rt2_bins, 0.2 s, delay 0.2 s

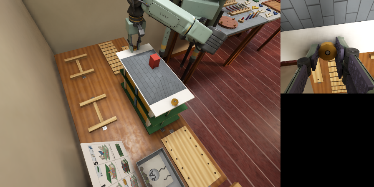R 531 -302 298, 0 0 -100, 57 -82 0, 27. Base. Camera 1119 -164 771, -54 -7 -84, -23 97 7

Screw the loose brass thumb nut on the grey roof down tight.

0 128 128 128 128 128 50 217 128 128 128
